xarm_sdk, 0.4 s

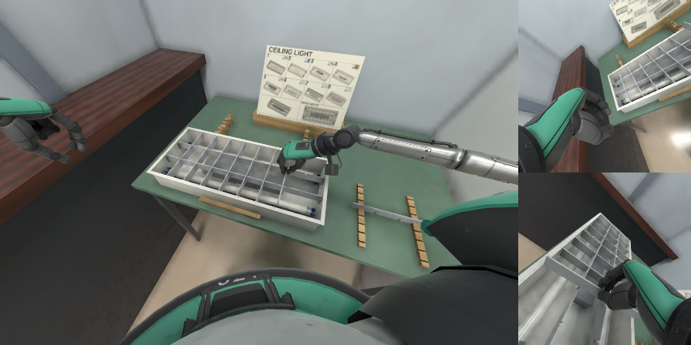R 424 -188 128, 9 9 -99, 51 85 12, 0, tips 15 42 124, 24 53 125, 6 54 125, -10 43 56, -22 42 51. L 408 309 340, 0 0 -100, -94 35 0, 18, tips 15 -30 124, 24 -63 125, 6 -64 125, -10 -40 66, -21 -40 59. Base. Head -12 51. Camera 86 -16 594, 60 -13 -79, -20 -98 1
right.set_servo_cartesian([424.2, -187.5, 128.4, 173.0, 1.6, 149.1])
right.set_gripper_position(0)
right.move_thumb(15.1, 42.2, 124.0)
right.move_index(24.4, 53.0, 125.3)
right.move_middle(6.1, 53.8, 125.0)
right.move_ring(-10.4, 43.0, 55.7)
right.move_little(-21.9, 41.8, 50.8)
left.set_servo_cartesian([407.7, 308.8, 340.5, 179.9, 0.1, -110.4])
left.set_gripper_position(161)
left.move_thumb(15.2, -30.4, 124.5)
left.move_index(24.0, -63.3, 125.3)
left.move_middle(5.9, -63.8, 125.3)
left.move_ring(-10.1, -40.0, 66.2)
left.move_little(-21.2, -39.5, 59.4)
base.move(0.0, 0.0, 0.0)
head.move(-11.8, 51.0)

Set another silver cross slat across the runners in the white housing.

right.set_servo_cartesian([423.7, -188.2, 120.9, 172.4, 2.2, 148.7])
right.move_thumb(21.1, 82.3, 99.0)
right.move_index(17.6, 30.2, 112.4)
right.move_middle(4.4, 33.5, 112.8)
right.move_ring(-10.6, 43.3, 55.6)
right.move_little(-21.5, 41.8, 50.7)
left.set_servo_cartesian([407.8, 308.8, 340.6, 179.9, 0.2, -110.4])
left.set_gripper_position(160)
left.move_thumb(15.2, -29.7, 124.7)
left.move_index(24.0, -63.5, 125.3)
left.move_ring(-10.2, -40.2, 65.6)
left.move_little(-20.9, -39.6, 59.5)
